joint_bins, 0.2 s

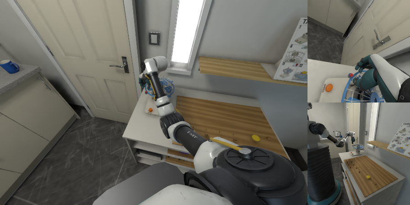R joints 44 7 83 20 -93 -24, 617 -249 215, -1 -6 -100, 90 44 -3, 25, tips 15 27 124, 24 67 125, 6 67 126, -10 40 65, -22 39 57. Torso joints 385. Base. Head -26 47. Camera 72 -38 705, 60 -30 -74, -44 -90 1

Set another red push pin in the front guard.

128 128 128 128 128 128 69 128 128 128 128 128 128 128 128 128 128 128 128 128 128 129 128 128 128 128 128 128
